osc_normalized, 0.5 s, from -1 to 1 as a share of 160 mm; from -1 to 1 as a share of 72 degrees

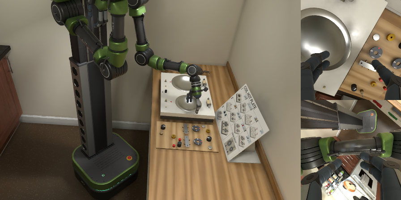R 304 -214 1597, -47 -1 -88, 88 0 -47, 40, tips 0 -29 145, 12 28 146, -12 28 146. L 538 328 985, -1 1 -100, 91 -42 -1, 94, tips 0 56 146, 12 -55 147, -12 -55 146. Base. Camera 1270 -823 2049, -55 57 -62, 68 73 6

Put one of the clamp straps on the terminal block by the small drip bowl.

[0.001, -0.005, -0.001, 0.000, 0.000, 0.000, 0.36, 0.000, 0.000, 0.000, 0.000, 0.000, 0.000, 0.000, 0.000, 0.000, 0.190, -0.411, -0.350, 0.002, -0.003, -0.168, -0.50, 0.000, 0.000, 0.000, 0.000, 0.000, 0.000, 0.000, 0.000, 0.000, 0.000, 0.000, 0.000]
